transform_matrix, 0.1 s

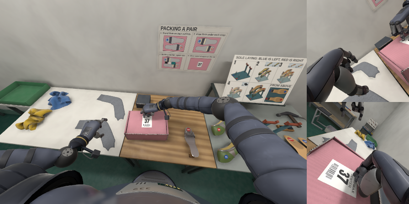R 513 111 124, -4 37 -93, -10 92 38, 0, tips 21 44 80, 17 48 124, 6 44 75, -10 40 66, -22 38 60. L 364 321 212, 47 -3 -88, -88 6 -47, 47, tips 15 -4 124, 15 -89 125, 6 -43 74, -10 -40 66, -21 -40 59. Base. Head 6 50. Camera 127 8 768, 63 6 -77, 10 -100 0
right matrix: -0.994 -0.102 -0.041 0.513 -0.110 0.921 0.373 0.111 0.000 0.375 -0.927 0.124; gripper: 0.000; thumb: 0.021 0.044 0.080; index: 0.017 0.048 0.124; middle: 0.006 0.044 0.075; ring: -0.010 0.040 0.066; little: -0.022 0.038 0.060
left matrix: -0.067 -0.880 0.471 0.364 -0.998 0.059 -0.032 0.321 0.000 -0.472 -0.882 0.212; gripper: 0.047; thumb: 0.015 -0.004 0.124; index: 0.015 -0.089 0.125; middle: 0.006 -0.043 0.074; ring: -0.010 -0.040 0.066; little: -0.021 -0.040 0.059
base: 0.000 0.000 0.000
head: 0.099 0.879

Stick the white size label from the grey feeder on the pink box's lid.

right matrix: -0.994 -0.103 -0.038 0.513 -0.109 0.922 0.372 0.110 -0.003 0.374 -0.928 0.122; thumb: 0.021 0.045 0.080; index: 0.017 0.048 0.125; little: -0.022 0.038 0.059
left thumb: 0.015 -0.005 0.124; index: 0.015 -0.090 0.125; middle: 0.006 -0.044 0.074; little: -0.021 -0.039 0.059
head: 0.097 0.879
